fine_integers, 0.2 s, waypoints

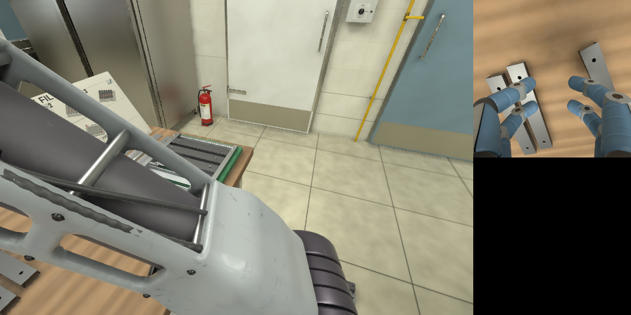R 759 406 90, -1 0 -100, -17 99 0, 42, tips 19 -28 146, 18 29 146, -18 29 146, -18 -28 146. Base. Camera 277 126 535, 53 -58 -62, -74 -67 0
75859,40555,9019,2663,-31244,-47,4153,1875,-2841,14592,1842,2912,14625,-1842,2890,14647,-1842,-2848,14619,0,0,0

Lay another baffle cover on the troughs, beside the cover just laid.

74671,46463,8969,7334,-30487,-34,4172,1875,-2781,14586,1842,2888,14620,-1842,2883,14645,-1842,-2816,14610,2,-7,-2
